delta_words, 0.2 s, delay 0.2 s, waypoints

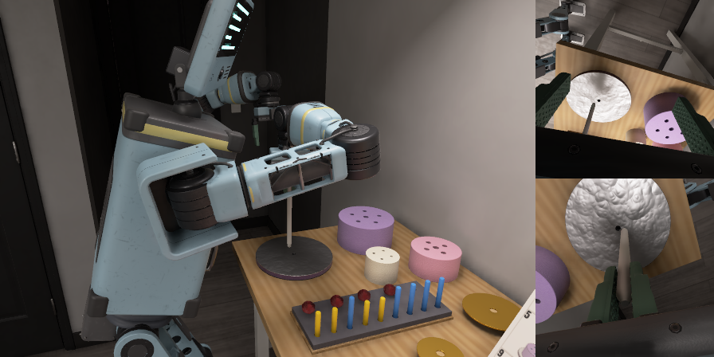R 60 383 1017, 0 100 0, -100 0 -9, 13. L 15 304 1292, 6 99 -15, 93 0 36, 110. Base. Camera 1478, 0 33 95, 100 1 0

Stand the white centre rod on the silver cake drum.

R down 6 near 1 tipaway 0 close 5 L up 1 near 1 B500500500
